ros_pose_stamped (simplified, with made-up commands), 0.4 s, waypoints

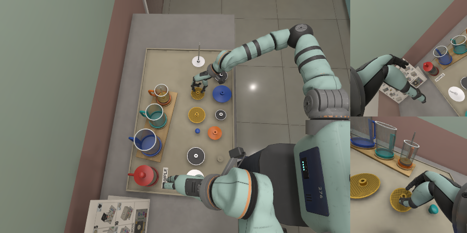R 440 -408 932, 7 42 -91, 98 -17 0, 15, tips 13 20 104, 13 58 105, 6 37 62. L 467 33 1310, 0 0 -100, -100 0 0, 81, tips 13 10 103, 18 -89 104, 3 -90 105. Base. Camera 462 37 1854, 8 -31 -95, -100 -7 -7
right_pose: {position: {x: 0.4404, y: -0.4085, z: 0.9323}, orientation: {x: -0.748, y: -0.628, z: -0.166, w: 0.139}}
right_gripper: {position: 0.0148}
right_thumb: {thumb_x: 0.0125, thumb_y: 0.0202, thumb_z: 0.1044}
right_index: {index_x: 0.0131, index_y: 0.0584, index_z: 0.1052}
right_middle: {middle_x: 0.0056, middle_y: 0.0366, middle_z: 0.0623}
left_pose: {position: {x: 0.4667, y: 0.0325, z: 1.3104}, orientation: {x: 0.707, y: -0.707, z: -0.002, w: 0.000}}
left_gripper: {position: 0.0806}
left_thumb: {thumb_x: 0.0127, thumb_y: 0.0103, thumb_z: 0.1033}
left_index: {index_x: 0.0178, index_y: -0.0890, index_z: 0.1043}
left_middle: {middle_x: 0.0034, middle_y: -0.0895, middle_z: 0.1052}
base: {forward: 0.0000, left: 0.0000, turn_left: 0.000}

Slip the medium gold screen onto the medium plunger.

right_pose: {position: {x: 0.4406, y: -0.4082, z: 0.9306}, orientation: {x: -0.749, y: -0.627, z: -0.164, w: 0.139}}
right_gripper: {position: 0.0141}
right_thumb: {thumb_x: 0.0125, thumb_y: 0.0212, thumb_z: 0.1044}
right_index: {index_x: 0.0121, index_y: 0.0574, index_z: 0.1052}
right_middle: {middle_x: 0.0055, middle_y: 0.0366, middle_z: 0.0624}
left_pose: {position: {x: 0.4665, y: 0.0331, z: 1.3104}, orientation: {x: 0.707, y: -0.707, z: -0.001, w: 0.001}}
base: {forward: 0.0001, left: 0.0001, turn_left: 0.000}
